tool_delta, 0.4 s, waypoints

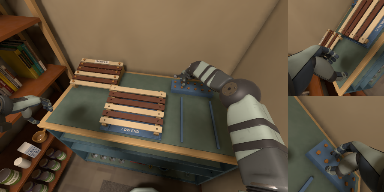R 240 554 597, -1 100 1, 12 -1 99, 33, tips 12 16 105, 20 62 105, 6 62 105, -9 34 55. L -378 411 265, 1 100 1, -34 1 -94, 45, tips 13 -11 104, 18 -68 105, 3 -68 106, -11 -68 102. Base. Head 0 49. Camera 671, 0 75 66, 100 0 0

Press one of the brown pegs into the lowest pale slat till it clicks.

R502502501500500500499t500499500i500500500m500500500r500500499 L498499502500500500501t500500500i500500500m500500500r500500500 B505447557 E500499
